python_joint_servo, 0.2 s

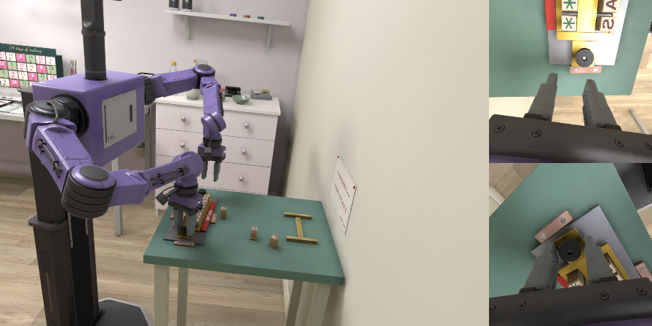R joints 75 41 86 118 42 100 156, 391 -96 40, 0 0 -100, -95 30 0, 37. L joints 110 59 57 131 63 85 -48, 376 199 90, 0 0 -100, -100 3 0, 37. Torso joints 835. Base. Camera 730 -1012 666, -17 91 -38, 97 22 10
right.servo_j([1.306, 0.719, 1.495, 2.066, 0.735, 1.746, 2.716])
right.gripper.move(0.037)
left.servo_j([1.918, 1.037, 0.997, 2.284, 1.091, 1.491, -0.832])
left.gripper.move(0.037)
torso.move(0.835)
base.move(0.000, 0.000, 0.000)

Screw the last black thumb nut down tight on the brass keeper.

right.servo_j([1.326, 0.718, 1.475, 2.068, 0.751, 1.730, 2.606])
left.servo_j([1.919, 1.038, 0.997, 2.285, 1.091, 1.492, -0.832])
